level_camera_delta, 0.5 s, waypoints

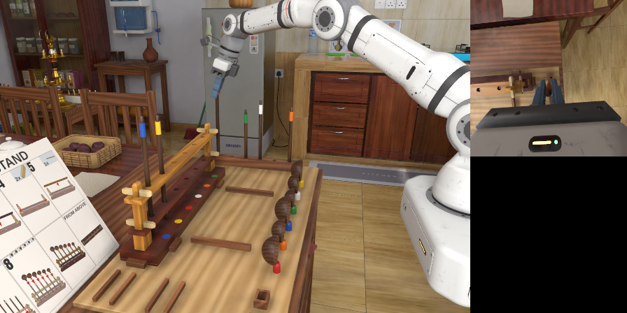R -68 281 1295, -33 94 9, 27 0 96, 11. Base. Camera 542, 0 36 93, 100 1 0

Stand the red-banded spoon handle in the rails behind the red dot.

R547377358500500500489 B500500500
